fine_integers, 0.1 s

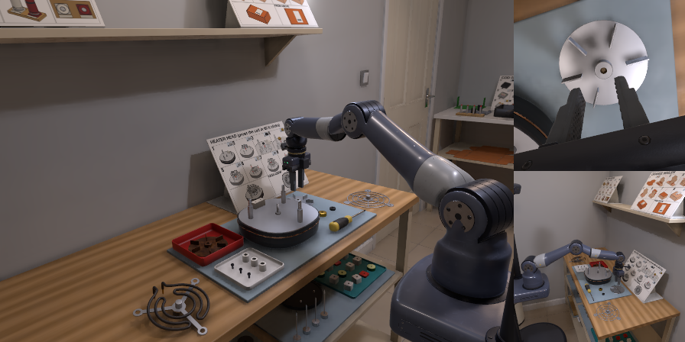R 696 -206 81, 1 0 -100, -1 -100 0, 34. Base. Camera -108 803 571, 67 -67 -31, -72 -69 -5
69595,-20571,8057,31396,-170,80,3444,0,0,0

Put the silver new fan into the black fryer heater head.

69569,-21216,7564,31408,-307,199,3444,5,8,-1
